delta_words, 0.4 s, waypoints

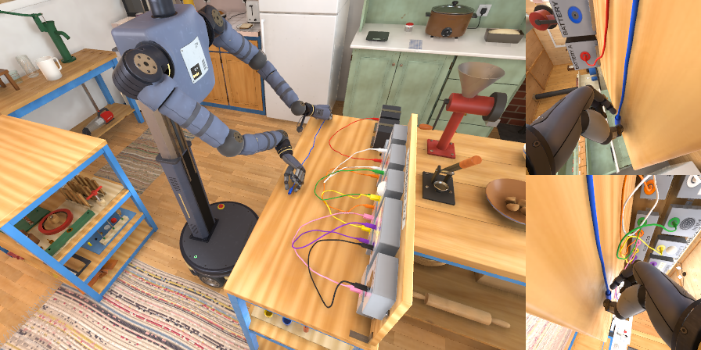R 62 817 745, -31 57 -76, 91 -3 -41, 11, tips 15 28 124, 15 66 126, 7 43 74, -10 40 66, -21 39 60. L 284 818 1256, 34 58 74, -92 3 40, 12, tips 15 -28 124, 15 -66 125, 6 -43 74, -10 -40 66, -22 -39 59. Base. Camera 1691, -5 70 71, 100 7 0

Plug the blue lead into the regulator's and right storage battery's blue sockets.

R down 4 tipaway 0 open 1t500500500i500500500m500500500r500500500l500500500 L down 4 tipaway 0 close 1t500500500i500500500m500500500r500500499l500500500 B500500500
